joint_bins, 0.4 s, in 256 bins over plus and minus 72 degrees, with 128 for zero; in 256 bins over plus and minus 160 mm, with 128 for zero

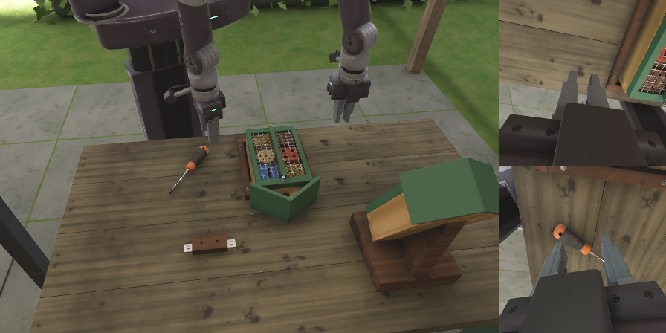R joints -29 29 55 90 6 4 -61, 324 -42 124, 1 1 -100, 99 -11 0, 48. L joints 13 48 29 77 0 27 -36, 480 283 153, -1 0 -100, -40 -92 0, 17. Torso joints 872. Base. Camera 1026 -342 763, -60 36 -71, 52 86 0

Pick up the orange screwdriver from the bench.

136 120 139 127 129 127 90 131 128 129 124 132 128 127 128 45 126 128 128 128
